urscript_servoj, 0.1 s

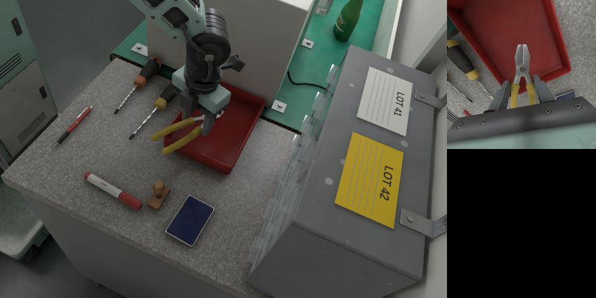R joints -5 52 16 86 -18 45 -46, 781 35 79, 0 0 -100, 96 -27 0, 48. Torso joints 643. Camera 944 -416 676, -11 57 -82, 91 39 14
servoj([-0.0918, 0.9103, 0.2805, 1.4940, -0.3168, 0.7812, -0.8003])
rq_move(144)
set_torso([0.643])

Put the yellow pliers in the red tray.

servoj([-0.1542, 1.0119, 0.2644, 1.2621, -0.2910, 0.9034, -0.7413])
rq_move(166)
